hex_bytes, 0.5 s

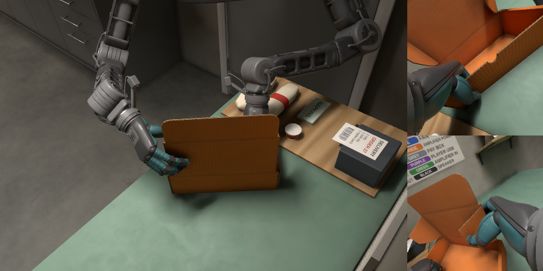R -100 630 520, 85 53 0, 0 -1 -100, 41, tips 15 19 124, 21 74 126, 4 74 126, -12 74 121. L 67 771 642, 0 100 4, 13 -4 99, 0, tips 16 -37 124, 21 -49 125, 5 -48 123, -13 -47 122. Base. Camera 1608, -6 74 67, 100 8 0

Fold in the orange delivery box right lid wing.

7FC8477FC800800800B6B7F684F7F67F47887F07FE7A57F1800766800800800800800800800FFF800800800800800800800800800800800800800800800
